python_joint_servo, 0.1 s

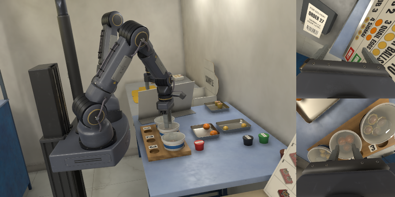R joints -32 47 6 107 -30 43 82, 370 32 939, 0 0 -100, -34 -94 0, 41. L joints -14 14 -56 116 -5 43 -2, 315 422 992, 0 -1 -100, 57 -82 1, 110. Torso joints 576. Base. Camera 329 -1271 1472, -3 96 -29, 99 0 -11
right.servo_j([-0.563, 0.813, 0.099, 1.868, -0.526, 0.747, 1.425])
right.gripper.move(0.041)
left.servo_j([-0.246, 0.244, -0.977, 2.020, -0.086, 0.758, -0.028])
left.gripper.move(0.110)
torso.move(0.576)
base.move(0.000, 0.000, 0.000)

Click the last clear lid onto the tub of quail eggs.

right.servo_j([-0.566, 0.830, 0.088, 1.873, -0.532, 0.726, 1.439])
right.gripper.move(0.051)
left.servo_j([-0.245, 0.245, -0.977, 2.020, -0.085, 0.757, -0.029])
